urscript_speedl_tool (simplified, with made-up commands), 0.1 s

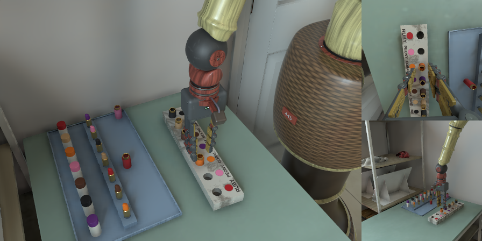R 47 614 584, 0 100 0, -93 0 -37, 34. Base. Camera 1480, 0 67 74, 100 0 0

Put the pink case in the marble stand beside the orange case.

speedl(in_tool([-0.118, 0.057, -0.028, -0.01, -0.05, 0.00]), a=5)
rq_move(188)
set_base([0.000, 0.000, 0.00])
